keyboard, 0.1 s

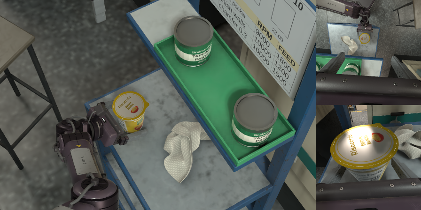R -110 1310 721, 74 46 49, 55 0 -84, 108. L -166 801 722, 0 100 0, -49 0 87, 110. Camera 2206, -2 86 50, 100 3 0

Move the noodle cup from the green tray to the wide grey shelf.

R> z2
